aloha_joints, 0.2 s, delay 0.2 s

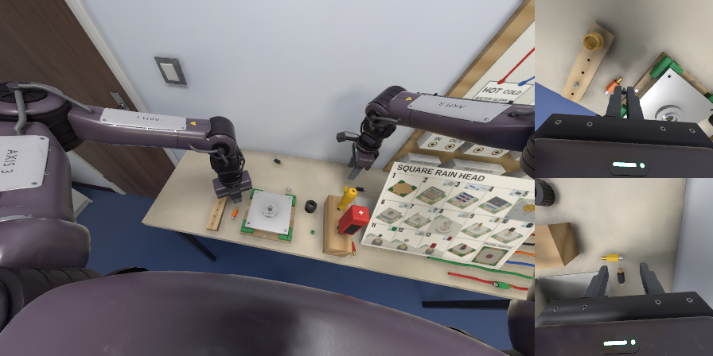R joints 104 27 -127 70 -65 22 -133, 594 -237 99, -1 0 -100, 100 -5 -1, 50. L joints 98 42 -115 113 -70 -2 8, 417 168 75, 0 0 -100, 48 -88 0, 8. Torso joints 783. Base. Camera 130 12 634, 57 9 -81, 16 -99 0
[1.714, 0.735, -2.003, 1.974, -1.222, -0.033, 0.142, 0.07, 1.809, 0.478, -2.218, 1.221, -1.128, 0.377, -2.329, 0.45, 0.783, 0.000, 0.000, 0.000]

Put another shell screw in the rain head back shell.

[1.695, 0.423, -1.935, 1.727, -1.241, 0.057, 0.224, 0.00, 1.813, 0.481, -2.217, 1.226, -1.131, 0.377, -2.328, 0.45, 0.782, 0.000, 0.000, 0.000]
